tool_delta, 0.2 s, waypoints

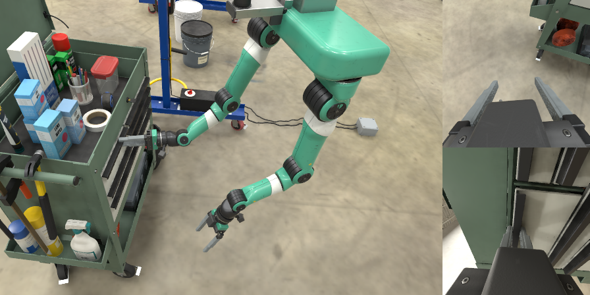R -310 962 912, -98 0 -19, 0 100 0, 15. L 31 1159 611, -45 88 -16, -34 0 94, 80. Base. Camera 1853, 6 72 69, 100 -9 0

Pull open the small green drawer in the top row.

R490501470500500500485 L500500500 B500500500
